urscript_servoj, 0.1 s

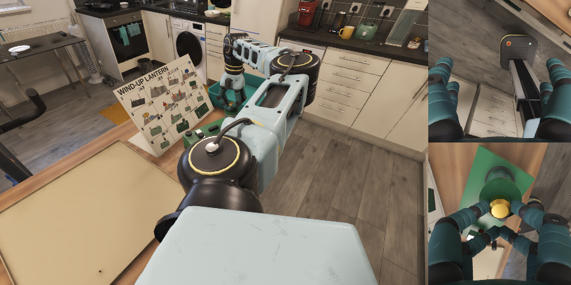R joints 79 123 -90 63 -77 88 -40, 79 -741 186, 3 8 -100, -93 36 0, 20, tips 19 -17 131, 19 19 131, -19 5 126, -19 -6 126. L joints 125 68 -94 129 -61 104 -26, 328 227 344, 0 0 -100, 0 -100 0, 112, tips 19 66 131, 19 -66 131, -19 -66 131, -19 66 131. Torso joints 799. Base. Head -83 44. Camera 61 -82 623, 9 -71 -69, -99 -12 0
servoj([1.3844, 2.1485, -1.5737, 1.0991, -1.3400, 1.5299, -0.6955]) # right
rq_move(210) # right
set_thumb([0.019, -0.017, 0.131]) # right
set_index([0.019, 0.019, 0.131]) # right
set_middle([-0.019, 0.005, 0.126]) # right
set_ring([-0.019, -0.006, 0.126]) # right
servoj([2.1824, 1.1847, -1.6369, 2.2487, -1.0689, 1.8085, -0.4525]) # left
rq_move(0) # left
set_thumb([0.019, 0.066, 0.131]) # left
set_index([0.019, -0.066, 0.131]) # left
set_middle([-0.019, -0.066, 0.131]) # left
set_ring([-0.019, 0.066, 0.131]) # left
set_torso([0.799])
set_base([0.000, 0.000, 0.0000])
set_head([-1.4496, 0.7667])

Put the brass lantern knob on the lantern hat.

servoj([1.3773, 2.1501, -1.5704, 1.0963, -1.3153, 1.4779, -0.0319]) # right
rq_move(243) # right
set_thumb([0.019, 0.000, 0.123]) # right
set_index([0.019, -0.010, 0.116]) # right
set_middle([-0.019, -0.008, 0.119]) # right
set_ring([-0.019, 0.008, 0.119]) # right
servoj([2.1839, 1.1828, -1.6356, 2.2466, -1.0665, 1.8102, -0.4518]) # left
set_torso([0.798])
set_base([0.000, 0.000, 0.0001])
set_head([-1.4477, 0.7665])
